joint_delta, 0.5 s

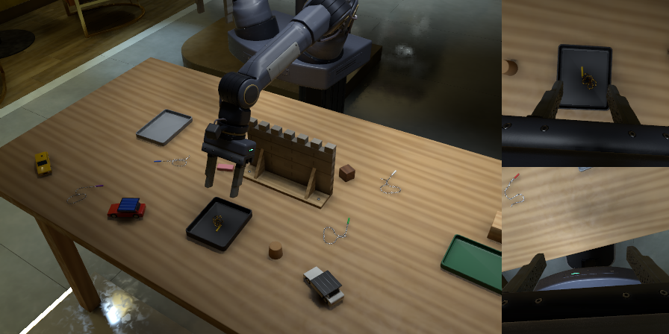R joints -45 25 -4 90 -14 79 45, 377 6 300, 0 0 -100, 0 -100 0, 110. L joints 23 60 24 45 132 -51 -166, 732 393 105, 43 9 -90, 21 -98 0, 59. Torso joints 510. Base. Camera 1207 1009 813, -52 -56 -65, -70 71 -6

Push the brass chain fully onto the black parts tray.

R501501500500500499500500 L515410521599495484533551 B500500500
